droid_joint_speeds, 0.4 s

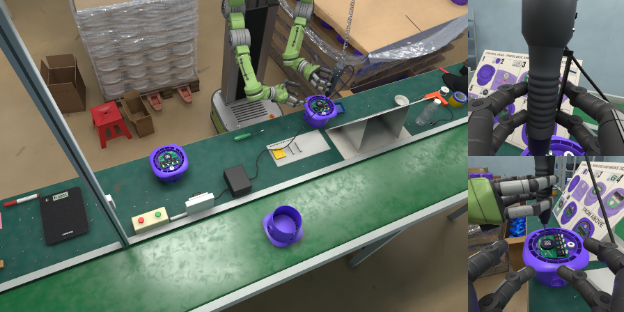R joints 10 -16 70 36 109 -111 34, 524 -31 180, 13 94 -30, 99 -14 2, 86, tips 18 -51 147, 18 51 147, -18 21 147, -18 -21 147. L joints -37 -48 75 57 64 71 -8, 540 119 225, 92 38 5, 37 -93 6, 36, tips 19 25 151, 18 -27 148, -18 -27 145, -18 17 146. Torso joints 680. Base. Camera 1423 -847 1400, -47 27 -84, 38 92 8

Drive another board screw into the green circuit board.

[0.00, 0.00, 0.00, 0.00, 0.00, 0.00, 0.00, 0.31, 0.000, 0.000, 0.000, 0.000, 0.000, 0.000, 0.000, 0.000, 0.000, 0.000, 0.000, 0.000, 0.00, 0.00, 0.00, 0.00, 0.00, 0.00, 0.00, 0.83, 0.000, 0.000, 0.000, 0.000, 0.000, 0.000, 0.000, 0.000, 0.000, 0.000, 0.000, 0.000, 0.000, 0.000, 0.000, 0.000]
